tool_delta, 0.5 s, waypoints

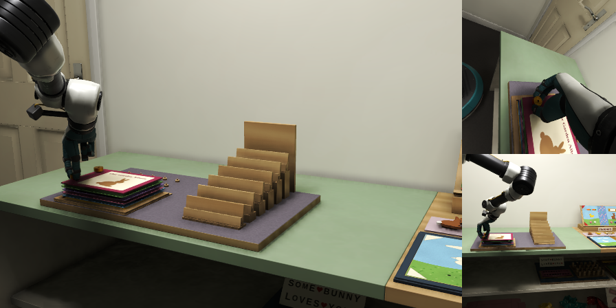R -383 321 1195, -1 100 0, -44 0 90, 15, tips 15 33 123, 24 64 125, 6 63 124, -9 41 58, -21 40 53. Base. Camera 400, 0 23 97, 100 1 0

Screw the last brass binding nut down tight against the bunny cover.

R502500500500499586485t502511496i499491497m500493497r499501499l500501498 B500500500
